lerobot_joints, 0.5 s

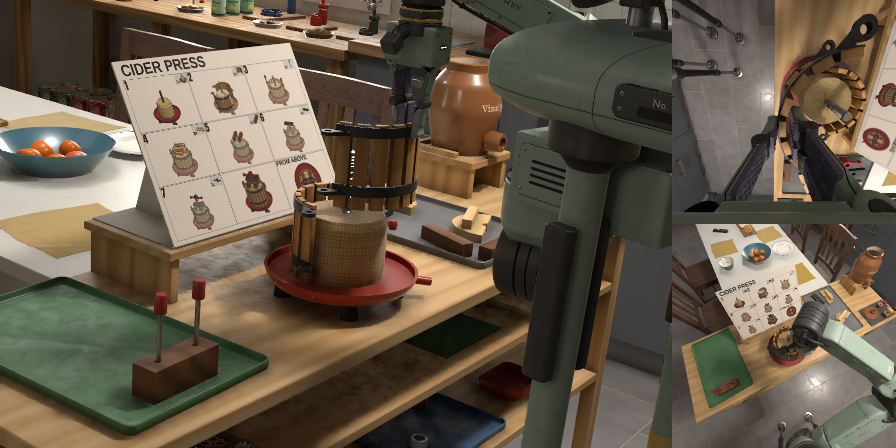R joints 75 114 -53 107 -53 115 -55, 570 -86 313, 0 0 -100, 98 22 0, 14. Torso joints 587. Base. Camera -509 1033 657, 70 -64 -31, -65 -75 8
{"j1.pos": 75.3, "j2.pos": 113.7, "j3.pos": -52.7, "j4.pos": 106.7, "j5.pos": -53.3, "j6.pos": 114.6, "j7.pos": -54.6, "grip.pos": 12, "t1.pos": 586.7, "forward.pos": 0.0, "left.pos": 0.0, "turn_left.pos": 0.0}

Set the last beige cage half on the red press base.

{"j1.pos": 80.1, "j2.pos": 107.6, "j3.pos": -63.3, "j4.pos": 118.6, "j5.pos": -61.3, "j6.pos": 103.0, "j7.pos": -55.7, "grip.pos": 0, "t1.pos": 586.5, "forward.pos": 0.0, "left.pos": 0.0, "turn_left.pos": 0.0}
